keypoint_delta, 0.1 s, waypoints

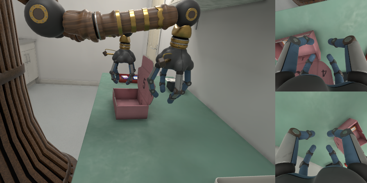R 134 223 591, -5 99 10, -20 -11 97, 64, tips 0 -42 179, 41 0 179, 0 41 179, -42 0 179. L -61 291 934, 0 100 0, -68 0 73, 71, tips 0 46 178, 45 0 178, 0 -45 179, -45 0 178. Base. Camera 1266, 3 36 93, 100 -9 0

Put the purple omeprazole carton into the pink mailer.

R501500500498501496498500505t500500500i500500500m500500500r500500500 L492502568513499518485502486t500501500i500500500m500500500r500500500 B500500500
